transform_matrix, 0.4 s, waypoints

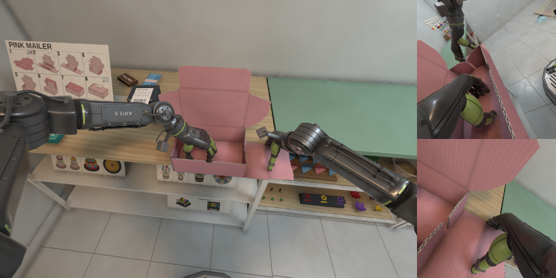R 544 -157 19, -4 13 -99, 100 -6 -4, 96, tips 15 -10 124, 21 104 125, 4 105 125, -12 105 122, -28 101 104. L 500 88 17, 0 -1 -100, -11 99 -1, 45, tips 15 -17 124, 21 -76 125, 4 -78 125, -13 -78 121, -27 -80 109. Base. Head 7 48. Camera 99 9 574, 66 8 -75, 12 -99 0
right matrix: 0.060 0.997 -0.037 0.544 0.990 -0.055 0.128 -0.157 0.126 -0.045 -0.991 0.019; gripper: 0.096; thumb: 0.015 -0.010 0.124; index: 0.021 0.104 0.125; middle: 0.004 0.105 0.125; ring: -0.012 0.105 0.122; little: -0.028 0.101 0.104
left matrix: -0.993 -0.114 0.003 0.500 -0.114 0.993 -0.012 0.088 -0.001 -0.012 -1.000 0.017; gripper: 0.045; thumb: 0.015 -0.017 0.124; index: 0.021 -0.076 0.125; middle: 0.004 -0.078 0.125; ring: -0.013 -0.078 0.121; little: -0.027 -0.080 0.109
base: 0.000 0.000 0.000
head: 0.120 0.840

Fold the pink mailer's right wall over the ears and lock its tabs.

right matrix: 0.055 0.998 0.041 0.550 0.991 -0.060 0.118 -0.168 0.120 0.034 -0.992 0.044; gripper: 0.070; thumb: 0.015 0.013 0.125; index: 0.021 0.089 0.127; middle: 0.004 0.093 0.125; ring: -0.012 0.102 0.122; little: -0.028 0.092 0.108
left matrix: -0.954 -0.299 0.000 0.514 -0.299 0.954 -0.010 0.086 0.003 -0.010 -1.000 0.022; gripper: 0.046; thumb: 0.015 -0.016 0.125; index: 0.021 -0.078 0.126; middle: 0.004 -0.077 0.125; little: -0.027 -0.079 0.109
